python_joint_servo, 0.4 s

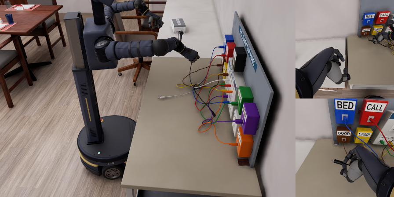R joints 101 26 -112 98 -133 59 -47, 648 -39 95, 27 46 -85, 86 -52 0, 0, tips 18 36 106, 19 52 108, 7 45 62, -10 42 56, -22 42 51. L joints 105 88 -85 132 90 -60 62, 437 251 224, 4 -50 -87, -100 -7 0, 13, tips 17 -27 107, 17 -67 107, 6 -43 74, -10 -40 66, -21 -39 59. Torso joints 595. Base. Camera 173 -1664 941, 7 82 -57, 99 -12 -4
right.servo_j([1.767, 0.451, -1.961, 1.702, -2.314, 1.025, -0.814])
right.gripper.move(0.000)
right.move_thumb(0.018, 0.036, 0.106)
right.move_index(0.019, 0.052, 0.108)
right.move_middle(0.007, 0.045, 0.062)
right.move_ring(-0.010, 0.042, 0.056)
right.move_little(-0.022, 0.042, 0.051)
left.servo_j([1.824, 1.531, -1.482, 2.299, 1.571, -1.043, 1.088])
left.gripper.move(0.013)
left.move_thumb(0.017, -0.027, 0.107)
left.move_index(0.017, -0.067, 0.107)
left.move_middle(0.006, -0.043, 0.074)
left.move_ring(-0.010, -0.040, 0.066)
left.move_little(-0.021, -0.039, 0.059)
torso.move(0.595)
base.move(0.000, 0.000, 0.000)

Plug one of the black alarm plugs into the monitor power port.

right.servo_j([1.919, 0.525, -1.895, 1.716, -2.050, 1.161, -0.874])
right.move_thumb(0.019, 0.043, 0.103)
right.move_index(0.021, 0.045, 0.103)
right.move_middle(0.007, 0.044, 0.063)
right.move_ring(-0.010, 0.043, 0.055)
left.servo_j([1.822, 1.529, -1.484, 2.301, 1.566, -1.042, 1.093])
left.move_little(-0.021, -0.038, 0.059)
torso.move(0.597)
